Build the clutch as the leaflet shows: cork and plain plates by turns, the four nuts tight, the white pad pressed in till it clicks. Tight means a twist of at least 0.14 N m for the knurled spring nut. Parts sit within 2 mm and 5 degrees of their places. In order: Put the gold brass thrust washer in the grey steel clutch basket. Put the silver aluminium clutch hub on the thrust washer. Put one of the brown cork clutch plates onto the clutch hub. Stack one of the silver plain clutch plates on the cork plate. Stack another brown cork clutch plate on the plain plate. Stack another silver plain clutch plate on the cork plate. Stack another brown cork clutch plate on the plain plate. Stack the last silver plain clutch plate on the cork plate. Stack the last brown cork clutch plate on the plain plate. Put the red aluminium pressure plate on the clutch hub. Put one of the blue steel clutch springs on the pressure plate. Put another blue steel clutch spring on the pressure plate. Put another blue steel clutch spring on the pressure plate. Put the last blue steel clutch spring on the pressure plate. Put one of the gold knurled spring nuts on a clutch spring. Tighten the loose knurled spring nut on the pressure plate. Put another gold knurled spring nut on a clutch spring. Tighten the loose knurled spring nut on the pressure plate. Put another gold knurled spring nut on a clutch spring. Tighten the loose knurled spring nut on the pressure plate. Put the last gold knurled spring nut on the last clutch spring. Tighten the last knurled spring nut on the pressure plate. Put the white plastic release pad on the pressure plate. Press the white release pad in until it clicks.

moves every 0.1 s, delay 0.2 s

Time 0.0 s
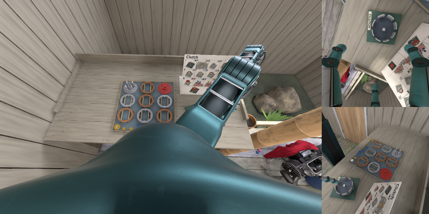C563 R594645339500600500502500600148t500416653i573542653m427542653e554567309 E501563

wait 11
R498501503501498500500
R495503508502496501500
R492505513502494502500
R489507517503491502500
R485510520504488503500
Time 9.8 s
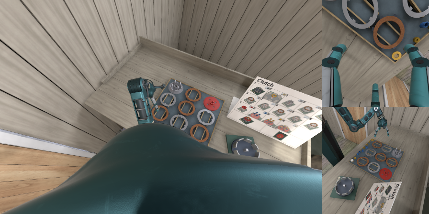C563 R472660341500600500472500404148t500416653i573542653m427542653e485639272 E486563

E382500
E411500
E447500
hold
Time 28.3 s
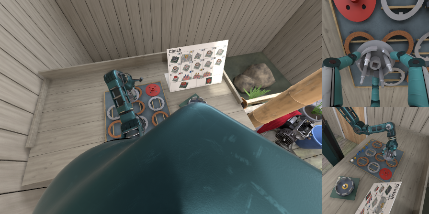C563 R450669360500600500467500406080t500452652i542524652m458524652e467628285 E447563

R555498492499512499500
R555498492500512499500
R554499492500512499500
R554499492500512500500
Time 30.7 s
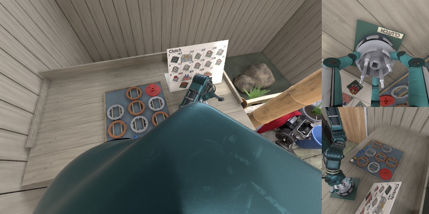C563 R560668344500600500408500462080t500452652i542524652m458524652e512628282 E447563

R499512499
R499510499
R499509499
R500507500
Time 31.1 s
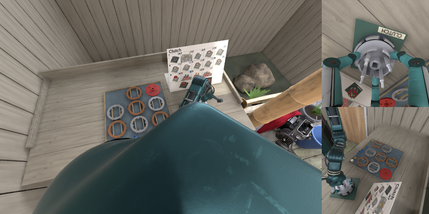C563 R560672344500600500408500461080t500452652i542524652m458524652e512629281 E447563

R500504500
hold
Ri478489495m522487495
Ri478489495
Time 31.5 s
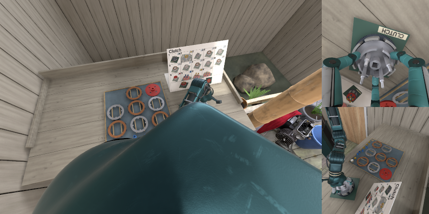C563 R560675344500600500408500461080t500452652i542524652m458524652e512629281 E447563

R500500500t500513498i483491497m517490497
Rt500504499i494497499m506496499
Rt500499500i501500500m499500500
Rt500499500
Rt500499500i501501500m499501500
Rt500497500i503501500m498501500
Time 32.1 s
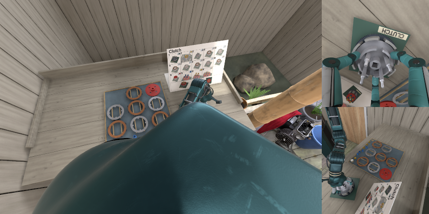C563 R560675344500600500408500461083t500450652i543525652m457525652e512629281 E447563

Ri503502500m497502500
hold
hold
hold
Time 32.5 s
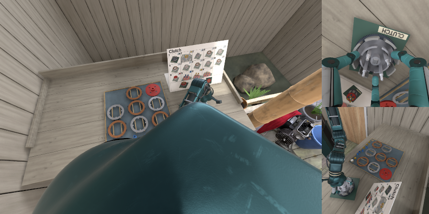C563 R560675344500600500408500461088t500447652i545526652m455526652e512629281 E447563

R500488499t500495500i505503500m496502500
R499476499500499500500t500489500i509505500m491505500
R496470499500496500500t500488500i511506500m489506500
R491473497500494500500
R481484493500493500500
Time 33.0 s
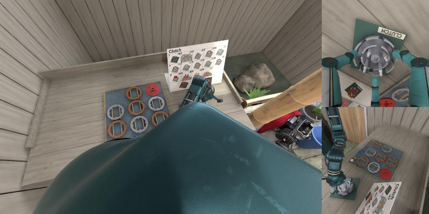C563 R560670344500600500408500461099t500442652i550529652m450529653e512629281 E447563

R469496488500491500500
R457502484500489500500
R451504482499488501500
R448506481499488501500
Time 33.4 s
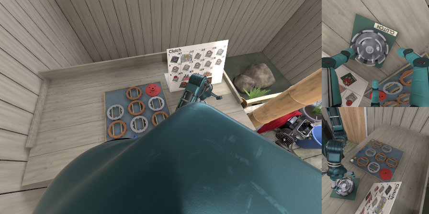C563 R552662341501600501413501451115t500434652i557533652m443533652e508632278 E447563

R449508481500487501500
R450513481500487501500
R451517482499487501500
R450517482499487500500
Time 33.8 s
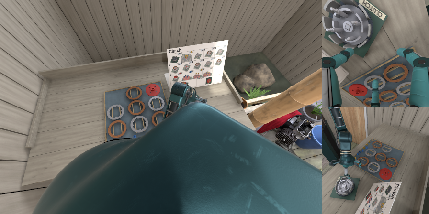C563 R530665333501600501423501436116t500434652i557533652m443533652e497639267 E447563

R450514482500488500500
R454513483500489501500
R461514485500490501500
R474516490500492501500
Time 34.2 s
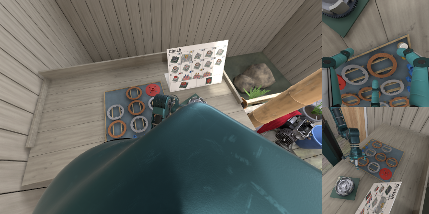C563 R508671325501600500437501422116t500434652i557533652m443533652e489643252 E447563

R486517495500494501500
R495511498
R499504500
hold
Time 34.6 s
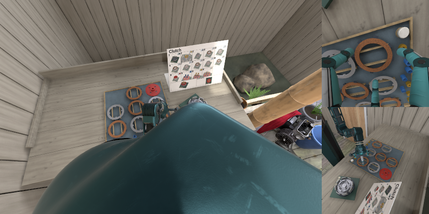C563 R496678320501600500447501415116t500434652i557533652m443533652e488644244 E447563

hold
Rt500498501i501501500
Rt500499501
Rt500498501
Rt500497500
Rt500497500
Rt500497500
Rt500497500
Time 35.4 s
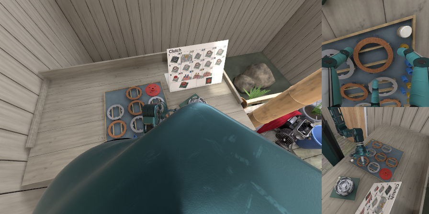C563 R496679320500600500448500415119t500431653i558534652m443533652e488644243 E447563

Rt500497500
Rt500497500
Rt500497500
Rt500497500
Rt500497500
R500501499t500497500
R500508499t500496499
R500514500
R500516500
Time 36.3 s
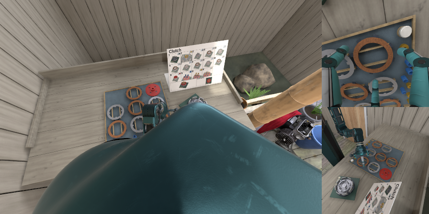C563 R496679320500600500448500415124t500422653i558534652m443533652e488644243 E447563

R500514500t500499500
R500508500
hold
hold
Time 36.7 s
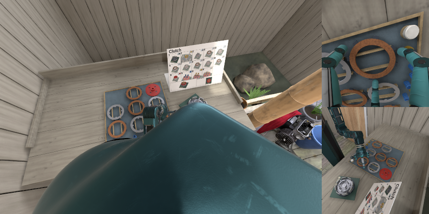C563 R496685320500600500448500415126t500419652i558534652m443533652e488644241 E447563

Rt500504501i492496501m507496501
Rt500504501
Rt500504500m507496500
Rt500503500i496498500
Rt500503499i497498499m504498499
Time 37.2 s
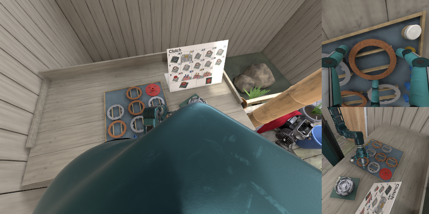C563 R496686320500600500448500415117t500422653i553531653m447531653e488644241 E447563

Rt500504500m504498499
Rt500506500i497498499m505497499
Rt500509500i496497499m506497499
Rt500510500i494496499m506496500
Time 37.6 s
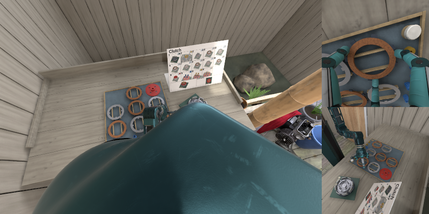C563 R496686320500600500448500415111t500425652i550529653m450529652e488644241 E447563

R500500500t500512501i492495500m506496501
Rt500515501m505497501
Ri493496500m505497501
R500498500
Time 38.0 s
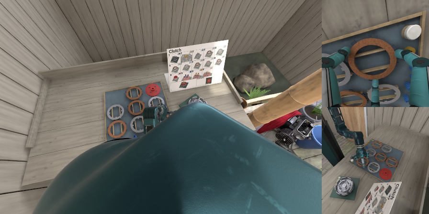C563 R496686320500600500448500415109t500428652i551529652m450529652e488644241 E447563

R500490500500501500500
R501480500500502500500
R503472501500503500500
R507470503500506500500
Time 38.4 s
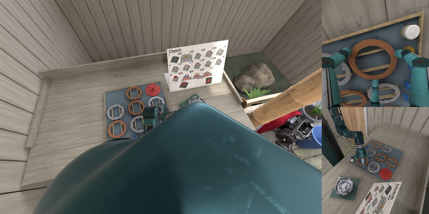C563 R496684320500600500447500415109t500430652i551529652m449530653e488644241 E447563

R517476507500509500500
R528485511499511500500
R538490515499513500500
R544492517500515500500
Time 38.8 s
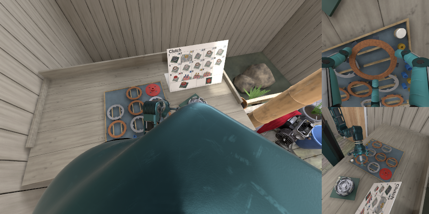C563 R500673322500600501440501420109t500430652i551529652m449530653e488644247 E447563

R546490518500516500500
R545487517500516499500
R545485517500515499500
R545486517500515499500
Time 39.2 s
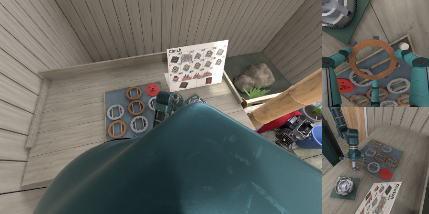C563 R518669328499600500424499435109t500430652i551529652m449530653e492642260 E447563

R545491518500516499500
R546496518500516499500
R545499517500515500500
R542500516501514499500
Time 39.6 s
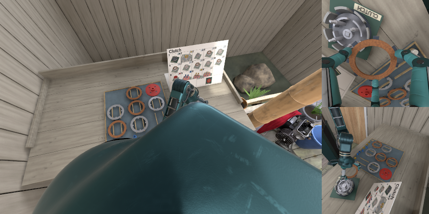C563 R538664336500600500411500455109t500430652i551529652m449530653e501636273 E447563

R532500512501511499500
R521500508500507499500
R510500504500503499500
R503500502
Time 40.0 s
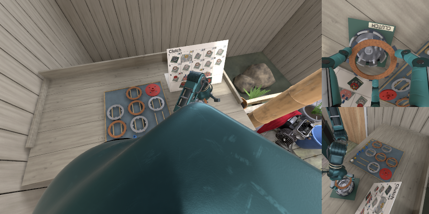C563 R555664342499600500404499474109t500430652i551529652m449530653e510629283 E447563

hold
hold
R500507499
R501514499
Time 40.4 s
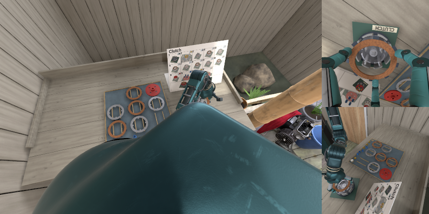C563 R558664344500600500403500476109t500430652i551529652m449530653e512627285 E447563

R501517499
R501517500
R500515500
R500512500
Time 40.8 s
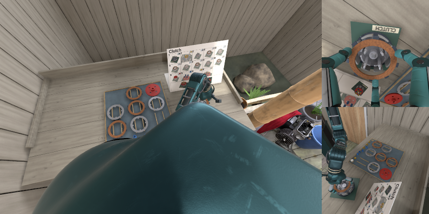C563 R558669344500600500403500476109t500430652i551529652m449530653e511628283 E447563

R500507500
hold
hold
hold
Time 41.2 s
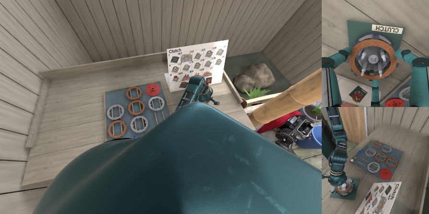C563 R559674344500600500403500476109t500431652i551529652m449530653e511629282 E447563

Rt500496500i507504499m493504499
Ri509505499m491505499
Rt500495500i509505499m491505499
Ri504502500
Rt500498501i501500501m499500500
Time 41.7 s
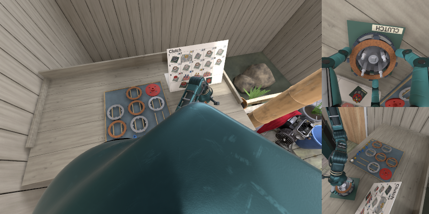C563 R559674344500600500403500476117t500428652i556532651m444532652e511629282 E447563

Ri499499502m502499501
Rt500499501i498499501
Rt500498500
Rt500498500
hold
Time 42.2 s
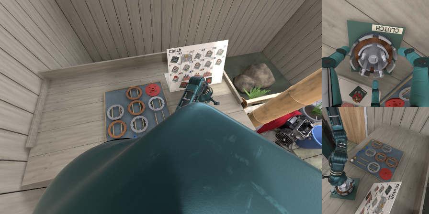C563 R559674344500600500403500476125t500424653i558534652m441534653e511629282 E447563

hold
R500489500500499500500t500506500i501501500
R499477500500498500500t500508500i502501500m498501500
R496472500500496500500i502501500
R490473499500493500500
R478483498500490500500
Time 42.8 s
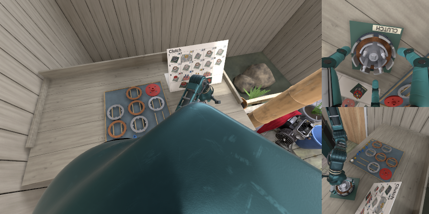C563 R558669344500600500403500475122t500428653i559534652m441534653e511628283 E447563

R465494498500488500500
R454502497500485501500
R449505497500484501500
R447506497500483500500
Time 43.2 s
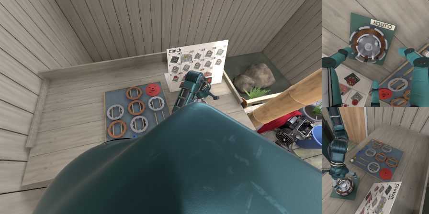C563 R549662343501600500408501462122t500430653i560535652m440535653e507631281 E447563

R446505496499483500500
R446506496499483501500
R447506497500483501500
R447506497500483501500
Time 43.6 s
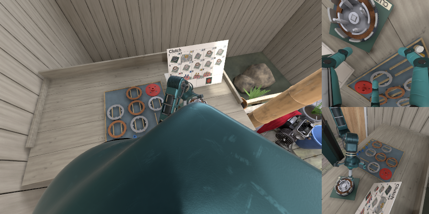C563 R526664342501600500420501440122t500430653i560535652m440535653e497636274 E447563

R447506496500483501500
R447505496500483501500
R447505497500483500500
R447506497500483500500
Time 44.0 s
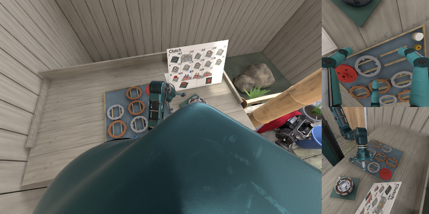C563 R503666340500600500438500421122t500430653i560535652m440535653e489639268 E447563

R446506497500483501500
R447505497500484501500
R447505497500484501500
R447506497500483501500
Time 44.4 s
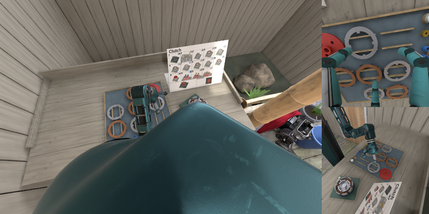C563 R480669339501600500461501408122t500430653i560535652m440535653e483640264 E447563

R447506496500483501500
R447505497500483501500
R447505497500483501500
R447505497500483501500
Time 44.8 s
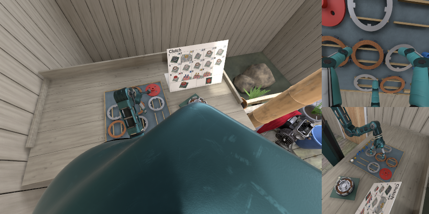C563 R457671337501600500485501401122t500430653i560535652m440535653e477640264 E447563

R447506496500484500500
R452507497500485500500
R460509497500487501500
R474513498500490501500
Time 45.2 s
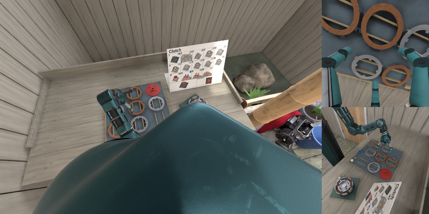C563 R433674336501600500510500401122t500430653i560535652m440535653e469638266 E447563

R488515499500493501500
R496510500
hold
hold
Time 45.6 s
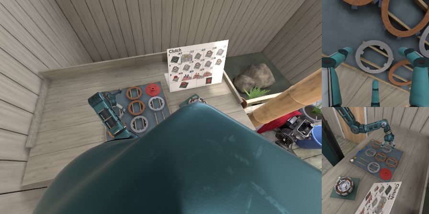C563 R421679335501600500526500403122t500430653i560535652m440535653e465636268 E447563

R500500500
R500500500500499500500
R499502500500497500500
R499505500500496500500
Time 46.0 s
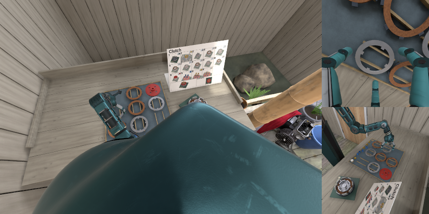C563 R421680335500600500526500404122t500430653i560535652m440535653e465636267 E447563

R499510500500496500500
R499513500500496500500
R500513500
R500511500
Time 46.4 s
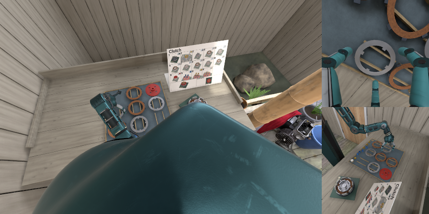C563 R420682335500600500531500405122t500430653i560535652m440535653e466636267 E447563

hold
R500502500
hold
hold
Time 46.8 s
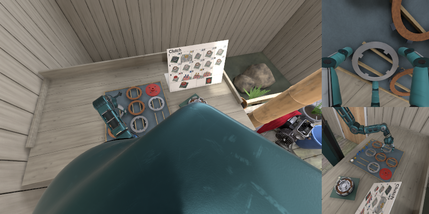C563 R420686335500600500533500406122t500430653i560535652m440535653e466637267 E447563

Rt500504500i496497500m504498500
hold
Rt500504500i495497500
Ri495497500m504498500
Rt500502500i495497500m504497500
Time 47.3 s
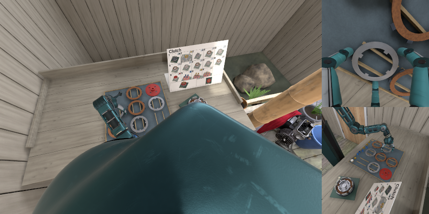C563 R420687335500600500533500406118t500433653i557533652m441534653e466637267 E447563

Rt500502500i495497500m505497500
Rt500503500i499499500m505497500
Rt500499500i499499500m501499500
Rt500503500i494496501m505497501
Rt500505501i490494501m508495501
R500495500i491495501
R500484500t500506500i491494500m509495500
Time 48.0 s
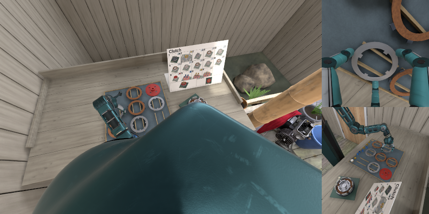C563 R420687335500600500533500406110t500435653i553531652m444532652e466637267 E447563

R501474500500502500500t500507500
R505469500500504500500
R514473501500506500500
R527483502500508500500
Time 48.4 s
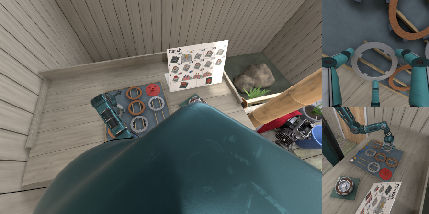C563 R421681335500600500532500405108t500436653i552530653m446531652e466636267 E447563

R540491503500510500500
R548495503500511500500
R552496503500512500500
R553497503500512499500
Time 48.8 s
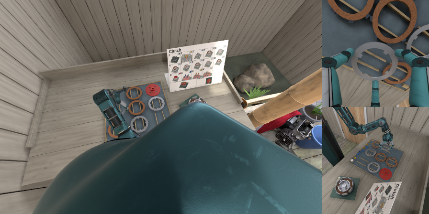C563 R432672336500600500521500402108t500436653i552530653m446531652e470638267 E447563

R553497503499512499500
R552497503499512499500
R552497503500512499500
R552496504500512499500
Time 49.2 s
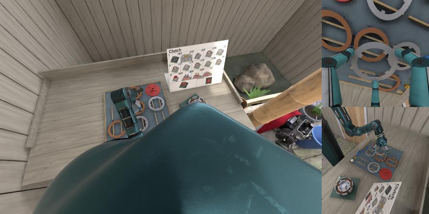C563 R454671337500600500503500400108t500436653i552530653m446531652e478640264 E447563

R553496504500512500500
R553496503500512500500i492494500m508494501
R552496503500512499500i492494500m508494501
R552496503500512499500i492494500m508494501
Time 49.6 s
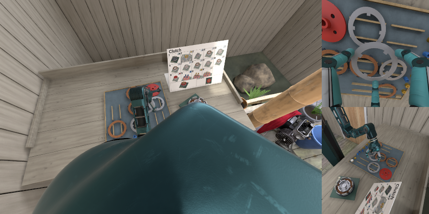C563 R477669339499600500485500401108t500436653i552530653m446531652e484641263 E447563

R552497503500512499500i492494500m508494500
R552497503500513499500i492494500m508494500
R552495504500514499500i492494500m508494500
R552495504500513499500i492494500m507494500
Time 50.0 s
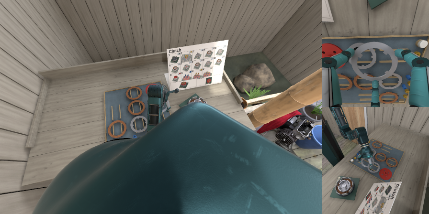C563 R500668340499600500467500406108t500436653i552530653m445531652e490640265 E447563

R552493503500513499500i492493500m507494501
R552491503500513499500i493493500m507494501
R552491503500512500500i493493500m508494501
R552495503500511500500i493493500m508494500
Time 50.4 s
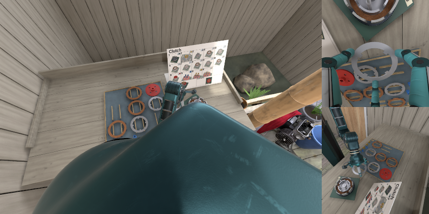C563 R523666341500600500449500414108t500436653i552530653m445531652e497638270 E447563

R551498503500511499500i493493500m508494500
R549500503501510499500i493493500m507494500
R542500503501508499500i493493500m507494500
R531500502500506499500i493493500m507494500
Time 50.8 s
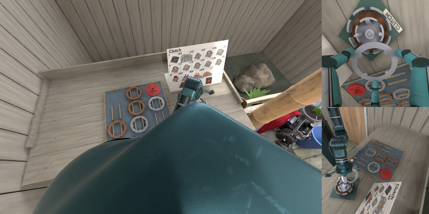C563 R546663343499600500434499425108t500436653i552530653m446531653e507633276 E447563

R518500501500504499500i493493500m507494500
R507500500i493493500m507494500
Ri493493500m507494501
Ri493493500m507494501
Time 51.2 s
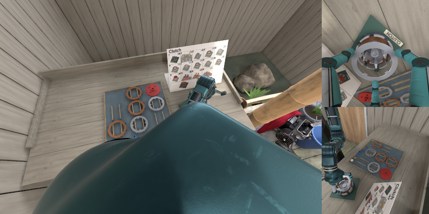C563 R560664344499600500427499431108t500436653i552530653m445531652e514629280 E447563

Ri493493500m507494501
R500504500i493493500m507493500
R500510500500499500500i493493500m507493500
R499515499500498500500i493493500m507493500
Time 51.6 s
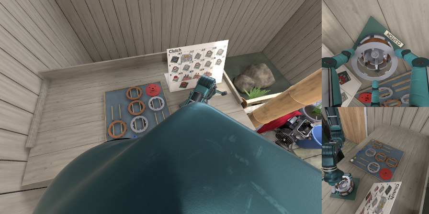C563 R560664344500600500427500431108t500436653i552530653m445532653e514629280 E447563

R499517499i493493500m507494500
R500516499500499500500i493493500m507493500
R500514499i493493500m507493500
R500510499i493493500m507493501
